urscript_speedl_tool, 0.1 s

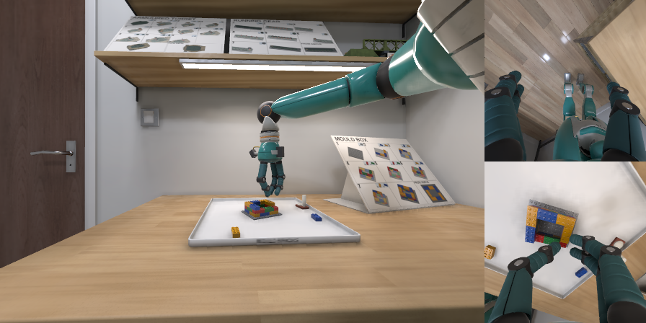R 88 89 495, 3 100 3, 71 -4 70, 13, tips 0 -16 145, 12 15 147, -12 14 147. L -377 -58 59, 0 100 0, 70 0 72, 126, tips 0 75 145, 12 -74 147, -12 -74 147. Base. Head -46 0. Camera 161, 0 0 100, 100 0 0

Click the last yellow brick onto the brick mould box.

speedl(in_tool([-0.008, -0.023, -0.003, 0.00, 0.01, -0.35]), a=5) # right
rq_move(213) # right
set_thumb([0.000, 0.000, 0.000]) # right
set_index([0.000, 0.000, 0.000]) # right
set_middle([0.000, 0.000, 0.000]) # right
speedl(in_tool([0.000, 0.000, 0.000, 0.00, 0.00, 0.00]), a=5) # left
rq_move(0) # left
set_thumb([0.000, 0.000, 0.000]) # left
set_index([0.000, 0.000, 0.000]) # left
set_middle([0.000, 0.000, 0.000]) # left
set_base([0.000, 0.000, 0.00])
set_head([0.00, 0.00])
